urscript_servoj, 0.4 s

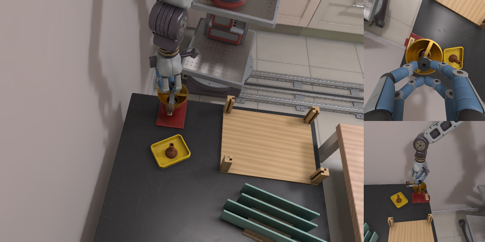R joints 8 34 101 0 45 -43, 839 -78 189, 0 0 -100, 82 58 0, 20, tips 18 -18 147, 18 18 146, -18 5 142, -18 -6 142. Torso joints 413. Base. Camera 1398 95 929, -52 -11 -85, -29 96 6
servoj([0.1392, 0.5993, 1.7643, 0.0045, 0.7796, -0.7566])
rq_move(215)
set_thumb([0.018, -0.018, 0.147])
set_index([0.018, 0.018, 0.146])
set_middle([-0.018, 0.005, 0.142])
set_ring([-0.018, -0.006, 0.142])
set_torso([0.413])
set_base([0.000, 0.000, 0.0000])

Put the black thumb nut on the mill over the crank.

servoj([0.1487, 0.5694, 1.8218, 0.0057, 0.7506, 0.1958])
rq_move(244)
set_thumb([0.018, -0.002, 0.139])
set_index([0.018, -0.004, 0.136])
set_middle([-0.018, -0.004, 0.138])
set_ring([-0.018, 0.002, 0.137])
